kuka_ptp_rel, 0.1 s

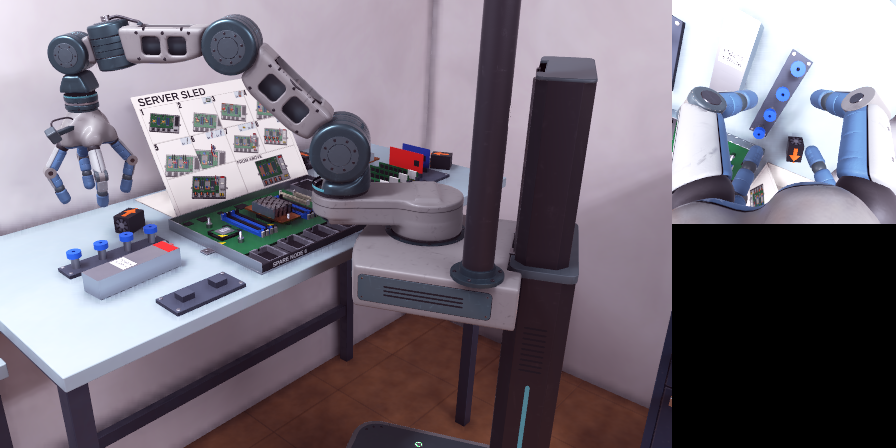R joints -16 0 38 62 0 80 56, 678 178 150, 0 0 -100, 77 -64 0, 93, tips 0 -56 157, 56 0 157, 0 56 157, -56 0 158. Torso joints 581. Base. Camera -150 1160 584, 30 -87 -39, -95 -32 0

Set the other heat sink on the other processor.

PTP_REL {A1 0.01, A2 0.01, A3 -0.07, A4 0.08, A5 -0.03, A6 -0.03, A7 0.01}
GRIP(92.8)
SET_base({forward -0.1, left 0.0, turn_left 0.06})
